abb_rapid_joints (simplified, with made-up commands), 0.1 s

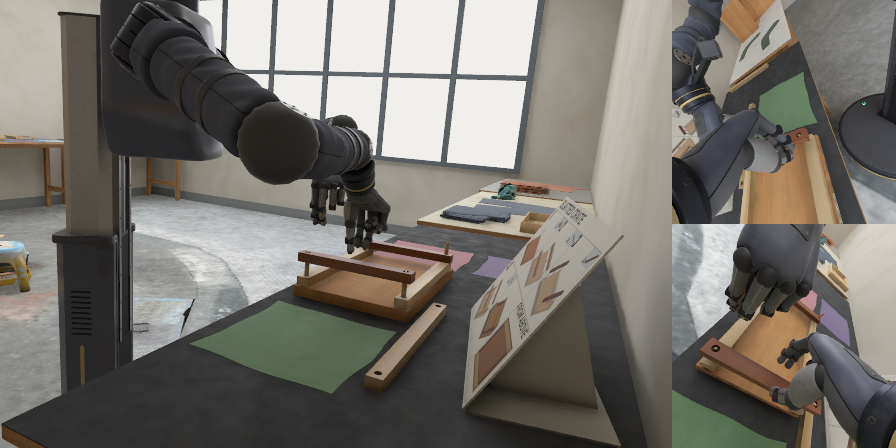R joints 58 47 -79 121 58 -53 15, 424 -64 933, -3 2 -100, 51 86 0, 37, tips 15 20 125, 24 73 125, 6 73 125, -10 40 66, -21 40 59. L joints 62 41 -78 121 87 -62 -32, 351 32 964, 0 0 -100, 25 97 0, 0, tips 15 -41 124, 24 -50 125, 6 -50 125, -10 -41 61, -21 -40 55. Torso joints 762. Base. Camera 304 -1036 1160, 8 98 -19, 100 -6 8
T_ROB_R: MoveAbsJ [58.1,47.0,-79.3,120.6,57.7,-53.2,15.1], v10, fine, tool0;
T_ROB_R: g_MoveTo 37.1;
T_ROB_R: Set_thumb [15.0,20.5,124.5];
T_ROB_R: Set_index [23.7,72.5,125.2];
T_ROB_R: Set_middle [6.0,72.6,125.3];
T_ROB_R: Set_ring [-9.8,40.4,65.7];
T_ROB_R: Set_little [-21.0,39.6,59.3];
T_ROB_L: MoveAbsJ [62.1,40.8,-78.4,120.7,87.1,-62.1,-31.8], v10, fine, tool0;
T_ROB_L: g_MoveTo 0.0;
T_ROB_L: Set_thumb [15.0,-41.1,124.3];
T_ROB_L: Set_index [23.8,-50.2,125.1];
T_ROB_L: Set_middle [6.4,-49.9,125.1];
T_ROB_L: Set_ring [-10.4,-41.0,60.9];
T_ROB_L: Set_little [-21.4,-40.1,54.9];
Set_torso [761.8];
Set_base [0.0,0.0,0.0];

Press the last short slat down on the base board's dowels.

T_ROB_R: MoveAbsJ [58.1,47.0,-79.3,120.5,57.9,-53.2,15.0], v10, fine, tool0;
T_ROB_R: g_MoveTo 35.5;
T_ROB_R: Set_thumb [15.0,23.5,124.5];
T_ROB_R: Set_index [23.7,70.5,125.2];
T_ROB_R: Set_middle [6.0,70.1,125.3];
T_ROB_R: Set_ring [-9.9,40.5,65.0];
T_ROB_R: Set_little [-20.7,39.6,59.3];
T_ROB_L: MoveAbsJ [62.1,40.7,-78.4,120.7,87.0,-62.1,-31.7], v10, fine, tool0;
T_ROB_L: Set_thumb [15.6,-43.8,123.2];
T_ROB_L: Set_index [23.1,-48.5,124.1];
T_ROB_L: Set_middle [6.2,-47.9,124.2];
T_ROB_L: Set_ring [-10.5,-41.2,60.8];
T_ROB_L: Set_little [-20.9,-40.5,55.3];
Set_base [0.1,0.0,0.0];
